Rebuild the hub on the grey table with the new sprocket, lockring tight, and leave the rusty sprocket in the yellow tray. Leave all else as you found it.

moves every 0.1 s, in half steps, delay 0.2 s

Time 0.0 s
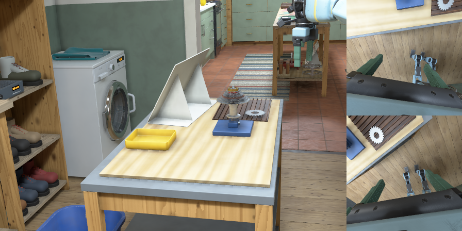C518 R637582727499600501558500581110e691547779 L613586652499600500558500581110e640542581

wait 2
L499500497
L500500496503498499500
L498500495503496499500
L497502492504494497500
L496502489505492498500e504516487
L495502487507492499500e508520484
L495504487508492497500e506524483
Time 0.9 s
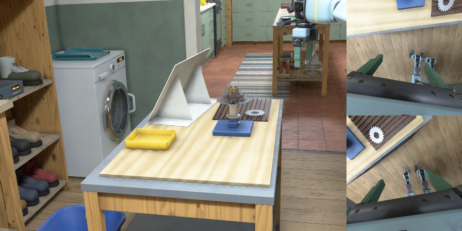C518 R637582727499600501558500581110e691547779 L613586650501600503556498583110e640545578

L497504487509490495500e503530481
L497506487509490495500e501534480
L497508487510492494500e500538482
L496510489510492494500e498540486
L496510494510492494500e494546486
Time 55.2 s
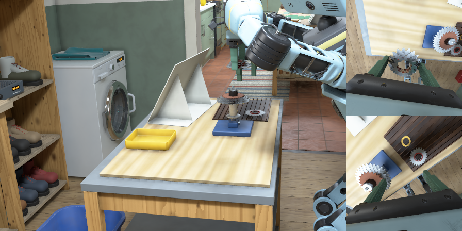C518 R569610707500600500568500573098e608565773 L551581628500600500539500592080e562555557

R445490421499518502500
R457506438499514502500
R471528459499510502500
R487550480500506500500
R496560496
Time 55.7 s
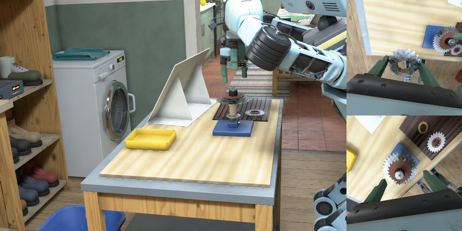C518 R554607686500600500579500561098e593561752 L551581627500600500539500592080e562555557

R500556500e497522505
R502544501499500502500
R502528501
R500516500
R500506500
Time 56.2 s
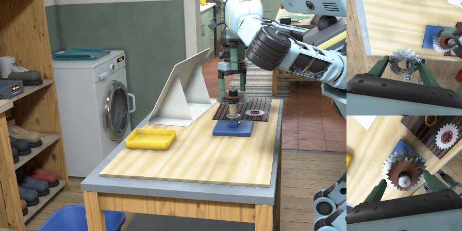C518 R552621683500600500581500559098e591568750 L551581628500600500539500592080e562555557

hold
R500498500500500500460
R500498500500500500460
R500500500500500500460
R500500500500500500490
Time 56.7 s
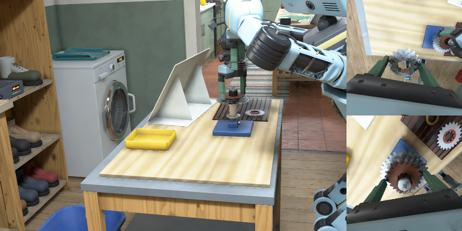C518 R552622683500600500581500559098e591568750 L551581628500600500539500592080e562555557

R500500500500500500490
R500500500500500500490
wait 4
R500494500
R500488500
R500480500
R500476500
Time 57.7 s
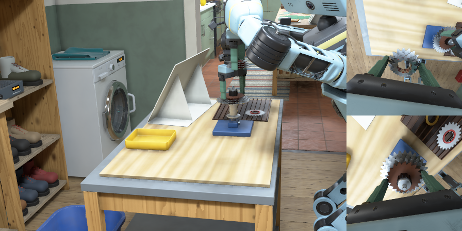C518 R552622683500600500581500559089e591568750 L551581628500600500539500592080e562555557

R500478500
R500482500
R500488500
hold
hold
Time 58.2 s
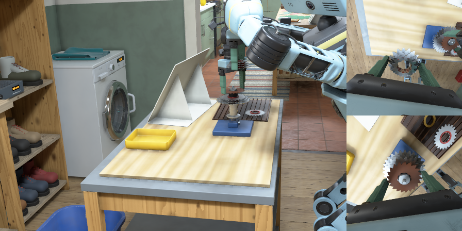C518 R552616683500600500581500559089e591566750 L551581628500600500539500592080e562555557

hold
R500486500
R500470500
R496456498
R490452497500504500500
R467456495500508500500
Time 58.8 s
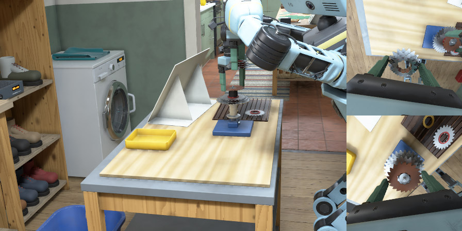C518 R552613684500600500581500559089e592564750 L551581628500600500539500592080e562555557

R445470490500510500500
R433486487500512500500
R430494488502512501500
R445500490502508501500
R463500493499506502500
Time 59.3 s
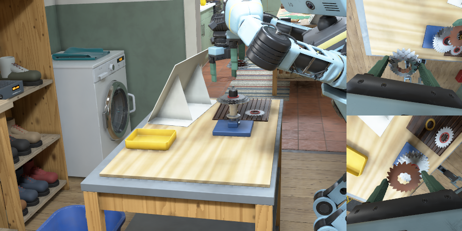C518 R542604681501600500585500553089e589560741 L551581628500600500539500592080e562555557

R483500498
R496500500
hold
hold
hold
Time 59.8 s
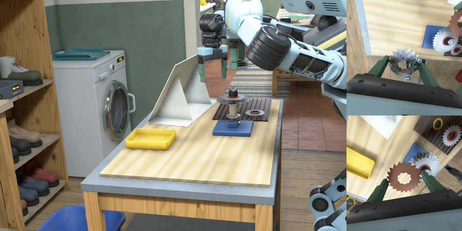C518 R533604680500600500587500548089e587561735 L551581628500600500539500592080e562555557

hold
R501500503 B500501500
R502500505 B500502500
R502500505 B500503500
R502500505 B500504500
R501498507 B500504500
R501498512 B500505500
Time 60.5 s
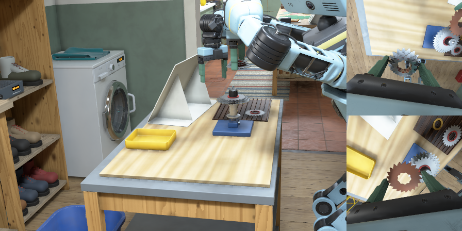C518 R533604680500600500587500548089e587561735 L551581627500600500539500592080e561555556

R503498513 B500506500
R505500513 B499507500
R505500513e505492512 B499507500
R504500515 B500508500
R505498518 B500509500
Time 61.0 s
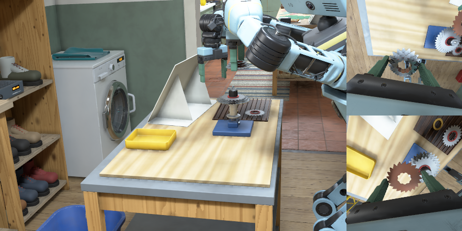C518 R533604680500600500587500548089e587560734 L550581624500600500539500592080e561555552

R502500519 B500510500
R504500520 B500510500
R505498521 B500511500
R506498523 B499511500
R505500525 B499512500
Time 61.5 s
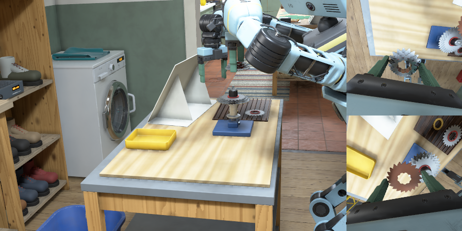C518 R533604680500600500587500548089e587560734 L549581619500600500539500592080e559555549

R505500525 B499513500
R505500525 B500513500
R507500526 B500513500
R506500528 B500514500
R507498530 B499515500
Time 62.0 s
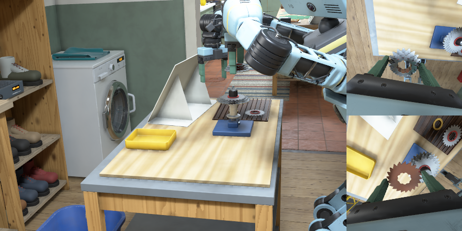C518 R533604680500600500587500548089e588561733 L548581613500600500539500592080e558555542

R508498529 B499515500
R507498530 B499516500
R506500532 B500516500
R507500530 B500516500
R507500530 B500516500
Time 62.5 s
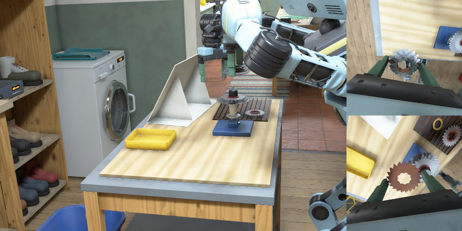C518 R533603680500600500587500548089e590561732 L546581605500600500539500592080e556555534

R508500533 B499517500
R508500533 B499517500
R508498533 B499517500
R508498533 B500517500
R507500535 B500517500
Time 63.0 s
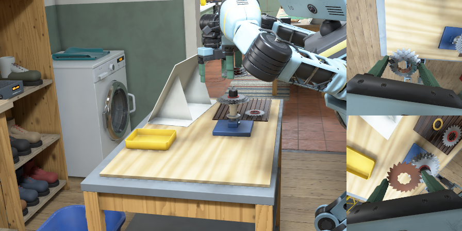C518 R533604680500600500588500548089e592562730 L544581596500600500539500592080e554555526

R507500535 B499518500
R507500535e517496520 B499518501
R508498533 B499518501
R508498533 B500517500
R507502535 B500517499
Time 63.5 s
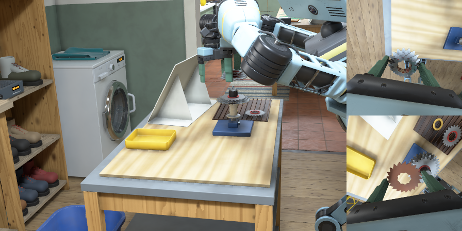C518 R533604680500600500587500549089e594563726 L542581587500600500539500592080e552555516

R506500537 B499517500
R509500536 B499518500
R511498532 B499518500
R506500532 B500517500
R506500532 B500516500
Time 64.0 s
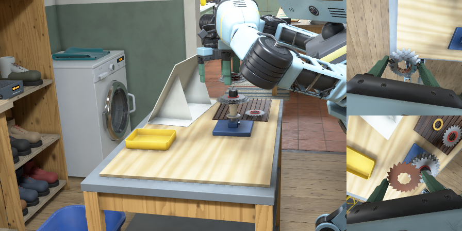C518 R533604681500600500587500549089e597563722 L540581578500600500539500592080e550555507

R507500535 B500516500
R509500531 B499516500
R508498529 B499516500
R506498528 B499516500
R505500529 B500515500
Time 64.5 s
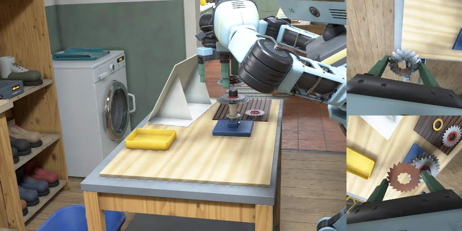C518 R533604681500600500587500548089e599564718 L537581569500600500539500592080e548555498

R505500529 B500514500
R505500529 B499514500
R506500528 B499514500
R508498524502500501500e515496510 B500513500
R506500523e512496508 B500512501
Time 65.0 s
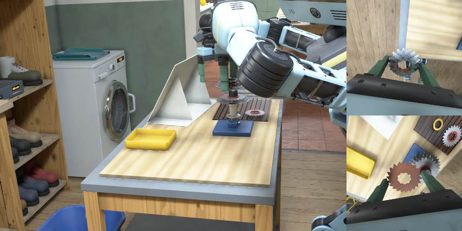C518 R533604681500600500587500548089e601565713 L536581561500600500539500592080e546555490

R504500524e510500507 B500512500
R505500522e508502506 B499511500
R505498521e510502507 B499511500
R506498519e508502506 B500510500
R505500518e513498506 B500509500
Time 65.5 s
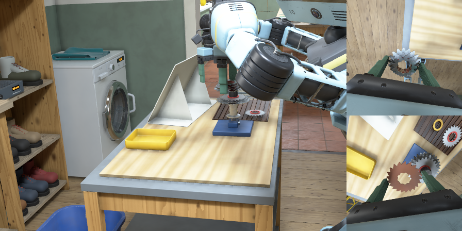C518 R533604680500600500587500549089e603565709 L534581555500600500539500592080e545555484

R503502517e509496504 B500508500
R503500517e504504504 B500508500
R504496515e504504504 B500508500
R503502513e509500504 B499507500
R504500511e505498503 B499505500
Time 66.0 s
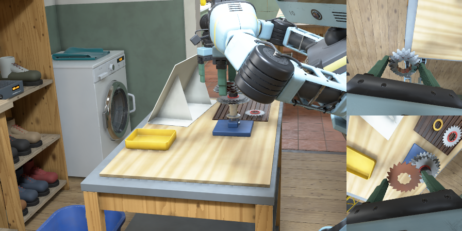C518 R533603680500600500587500549089e604566706 L533580550500600500539500592080e544554479

R505498509 B500504500
R503500508 B500504500
R499502506 B500504500
R500500504
B500502500
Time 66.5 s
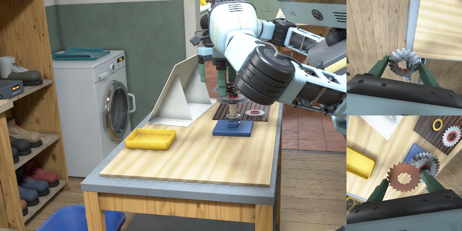C518 R533604680500600500587500549089e605566704 L533580547500600500539500592080e543555476

hold
R504498502
R505498503 B500500502
R507500508500502500500 B500500505
R510500512500504500500 B500500507
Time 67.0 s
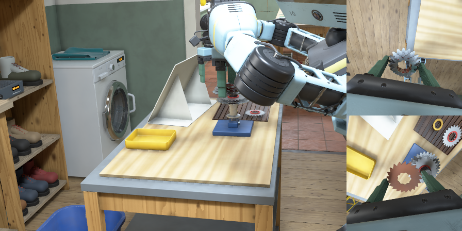C518 R533604680500600500587500549089e605566703 L532581546500600500539500592080e543555475

R515500514500504500500 B500500509
R518498518500504500500 B500500511
R522498522500506500500 B500500514
R526498524500506500500 B500500516
R529500528500506500500 B500500517
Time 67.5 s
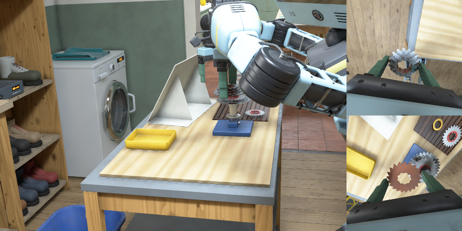C518 R533604680500600500588500548089e605567705 L533581542500600500536500593080e547555471

R531500529500508500500 B500500518
R531500531500508500500 B500500520
R535498533500508500500 B500500522
R536498536501510498500 B500500522
R538498537501510498500 B500500523
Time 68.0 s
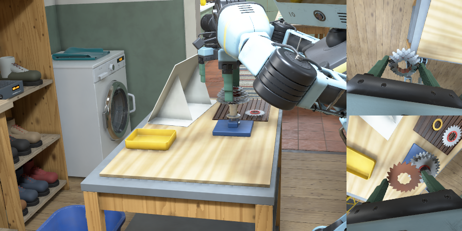C518 R534604680499600500587500548089e604568706 L535581535500600500530500595080e552555466

R538500537500510500500 B500500523
R538500537500510500500 B500500524
R538500537500508500500 B500500524
R539498535500508500500 B500500524
R538498537500510500500 B500500523
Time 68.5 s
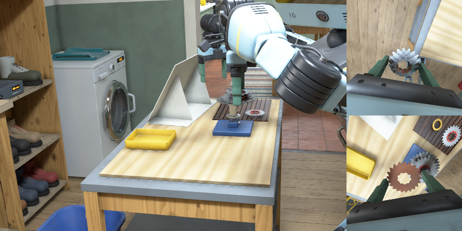C518 R534604680500600500588500548089e602571707 L538581526500600500522500598080e561555458

R536500536500510500500 B500500522
R535500533498508499500 B500500521
R532500529501508498500 B500500520
R531500529501508498500 B500500519
R527500527500506500500 B500500518
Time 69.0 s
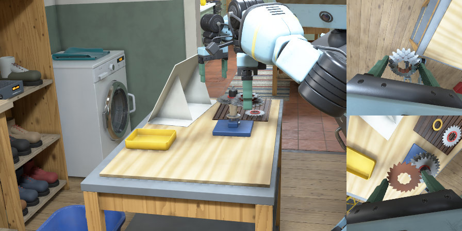C518 R534604680500600500588501548089e601574708 L542581517500600500513500599080e571555451

R525498526500506500500 B500500516
R522498522500506500500 B500500514
R518500518500504500500 B500500512
R515500514500504500500 B500500509
R512500512 B500500507
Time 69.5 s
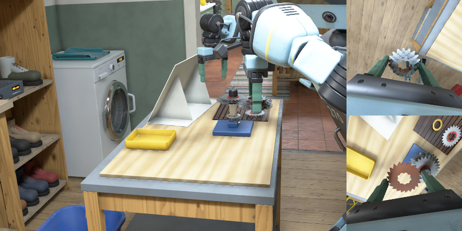C518 R533604680500600500588500548089e600576708 L545581510499600500507500600080e578555446

R507498508500502500500 B500500505
hold
R502500501
hold
hold
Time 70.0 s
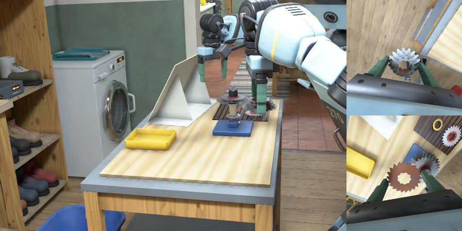C518 R533603680500600500587500549089e599577708 L547581507499600500505500600080e581555445

hold
R487500496
R468502488
R446506478
R427508471
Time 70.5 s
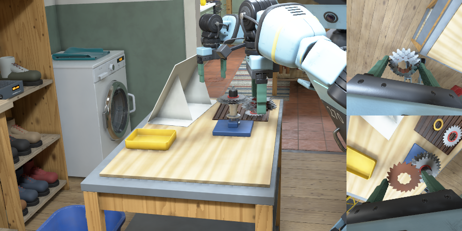C518 R530604679500600500587500548089e597576707 L547580508499600500505500600080e581555445

R414510466
R406510465
R404510464e420482449
R402510463e419484442
R406510465e422488437
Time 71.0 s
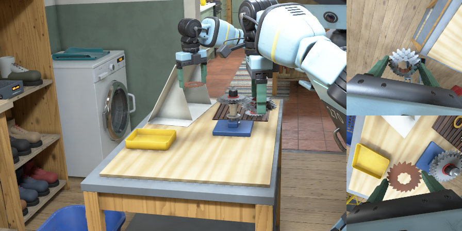C518 R510606671501600500587499548089e581574699 L547581507499600500505500600080e581555445

R411514467e429494436
R420520472e438498436
R429524472e445502439
R440536477e453512446
R445540480e461512447
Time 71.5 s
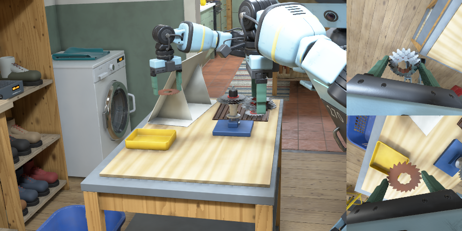C518 R486611663501600500587499548089e561571683 L547581507500600500505500600080e581554445

R454554484e466520452
R460558487e470524456
R471572490e479532470
R479576492e487534478
R490578497
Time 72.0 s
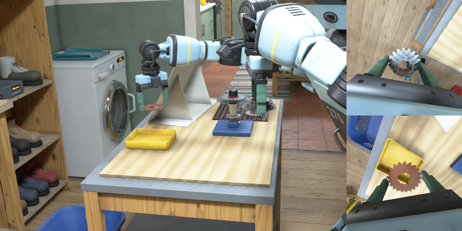C518 R474624658500600500587500548089e550575668 L547581507500600500505500600080e581555445

R495574497
R500562500
R500538500
R501518503
hold
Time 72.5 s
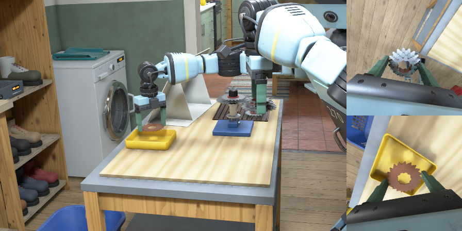C518 R471643657500600500587500549089e548585665 L547581507500600500505500600080e581554445

R500498500
hold
R500500500
R504510502
R505522503
R504538504500502500500
R504548502
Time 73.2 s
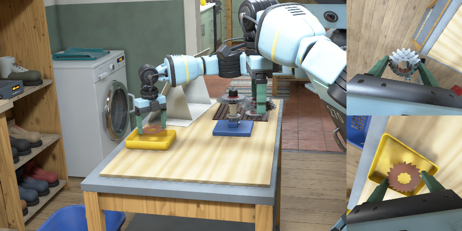C518 R472645657500600500587500549089e548586665 L547581507499600500505500600080e581554445

R500544500
R500534500
R500522500
R500514500
hold
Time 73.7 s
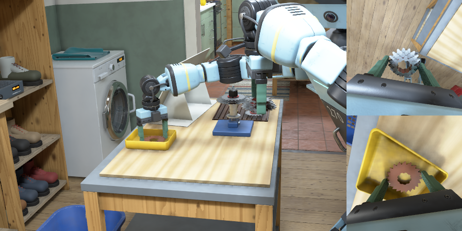C518 R472655658500600500588500548089e548591664 L547581507500600500505500600080e581554445

hold
hold
R499500502500500500500
hold
hold
hold
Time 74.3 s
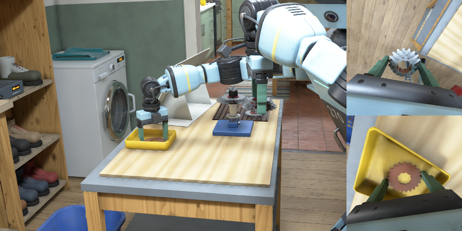C518 R472656658499600500588500548089e548592664 L547581507499600500505500600080e581554445

R500502500500500500510
R500502500500500500506
hold
R500502500
hold
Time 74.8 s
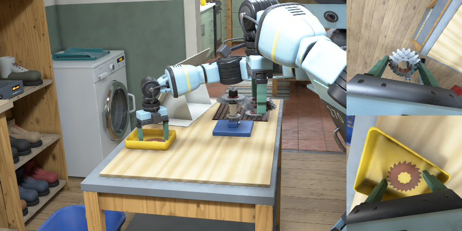C518 R472656658499600500588500548095e548592664 L547581507499600500505500600080e581554445

R501492498
R503478499498500499505
R500452500498498499500
R500426500500496500500
R500408500500484500500
R500402500500472500500
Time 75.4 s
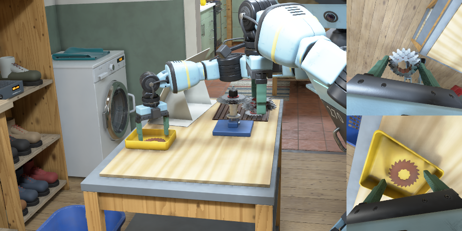C518 R472649658500600500587500549100e549589665 L547581508500600500505500600080e581554445

R504406496500466500500
R511414492501468498500
R518426487501470498500
R525434481500472500500
R533442474498474499500
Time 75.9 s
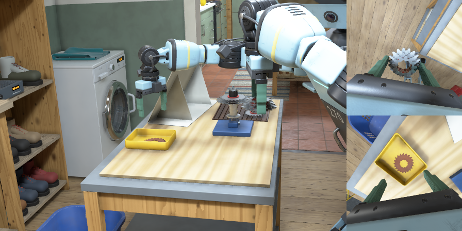C518 R474625656500600500572500569100e549578667 L547581507500600500505500600080e581554445

R540450469498474499500
R549458460500472500500
R558466455500470500500
R565474450499468497500
R572482444499466497500
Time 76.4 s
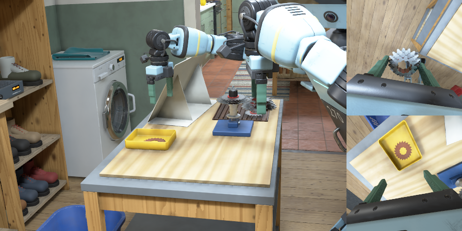C518 R484611648499600500552500586100e554572674 L547581507500600500505500600080e581554445

R578488438498464499500e522494527
R582492434498462499500e519492521
R585494433498460499500
R587498434501460498500
R584494434499462497500
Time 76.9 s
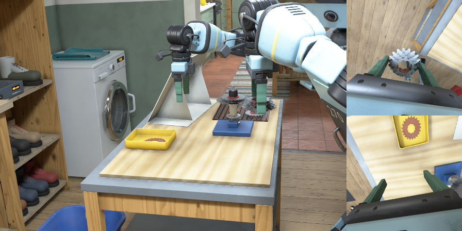C518 R507607630499600500516500599100e561570682 L547581507500600500505500600080e581555445

R585494433499462497500
R581496435498462499500
R571496442498466499500
R556498454499474497500
R538498468499482497500e491492487
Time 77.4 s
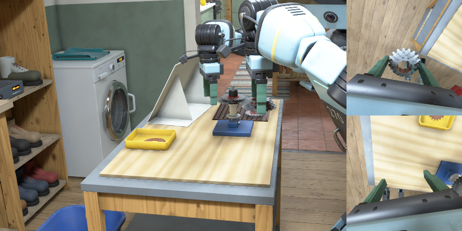C518 R528606613499600500482500598100e560570681 L547581507500600500505500600080e581555445

R520498483e496492494
R507500495500496500500e499494497
hold
hold
hold
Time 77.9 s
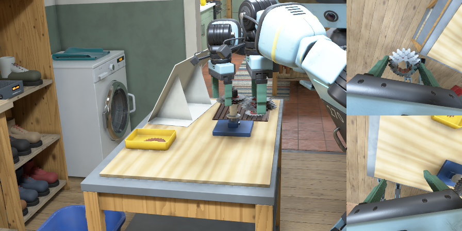C518 R534605609500600500473500596100e559568679 L547580508500600500505500600080e581554445

B500499499
B499496497
B498492495
B497488493
B496484490
B495480487
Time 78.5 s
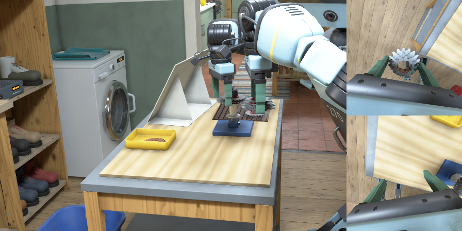C518 R534605611500600500474500596100e560568682 L546581510500600500505500600080e581554447

B494477485
R502500501 B494474484
B493471482
B492469480
B492467478
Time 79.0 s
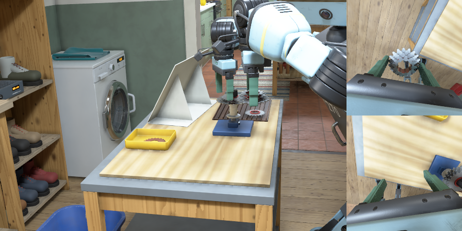C518 R539605630500600500479500598100e570568701 L546581528500600500511500599080e576554466

B491465478
B491464477
B490462476
B490462475
B490461475
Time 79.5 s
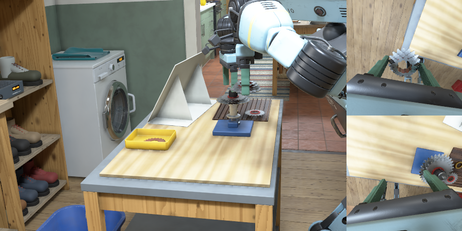C518 R547605655500600500486500599100e581568722 L546581553500600500518500598080e572554486

B490462475
B491462476
B491463477
B491465477
B491467478
